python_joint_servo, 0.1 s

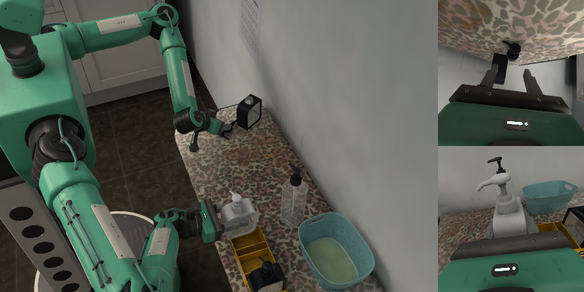R joints 63 78 -118 135 -46 -71 -62, 473 -353 865, 98 -4 -18, -3 -100 1, 50. L joints 84 13 -118 107 -141 99 137, 568 82 803, 64 41 -65, -54 84 0, 58. Torso joints 597. Base. Camera 235 -1018 1882, 19 67 -72, 94 -34 -6
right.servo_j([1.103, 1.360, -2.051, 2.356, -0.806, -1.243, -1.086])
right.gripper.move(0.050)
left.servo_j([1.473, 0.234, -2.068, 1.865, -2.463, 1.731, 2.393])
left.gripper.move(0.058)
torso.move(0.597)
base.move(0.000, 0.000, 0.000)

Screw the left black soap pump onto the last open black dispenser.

right.servo_j([1.110, 1.462, -2.038, 2.300, -0.851, -1.122, -1.074])
right.gripper.move(0.040)
left.servo_j([1.438, 0.249, -2.100, 1.811, -2.518, 1.666, 2.381])
